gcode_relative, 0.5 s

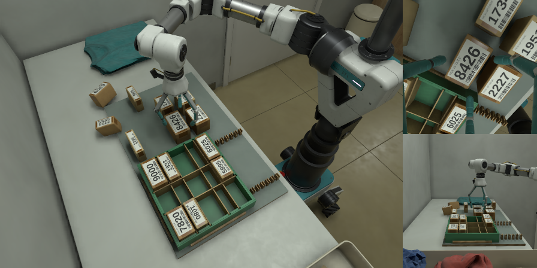R 523 -277 107, 1 1 -100, -100 1 -1, 96, tips 0 -54 200, 47 28 199, -47 27 199. Base. Camera 752 301 875, -28 -50 -82, -87 50 -1

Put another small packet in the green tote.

G91 G1 X-0.2 Y-0.2 Z-1.2 A-0.2 B0.2 C0.0 S95.6
